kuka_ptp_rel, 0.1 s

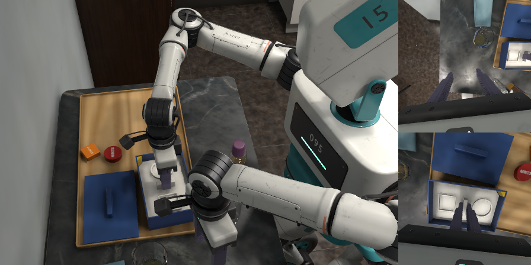R joints 104 46 -101 108 -81 86 -110, 435 -196 61, 0 0 -100, -15 -99 0, 11. L joints 140 19 -126 93 -43 78 -127, 440 100 197, 0 0 -100, 0 -100 0, 70. Torso joints 210. Base. Camera 629 508 1047, -26 -62 -74, -92 38 0

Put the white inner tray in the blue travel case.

R: PTP_REL {A1 0.00, A2 -0.09, A3 0.01, A4 -0.03, A5 -0.01, A6 0.00, A7 0.05}
R: GRIP(51.1)
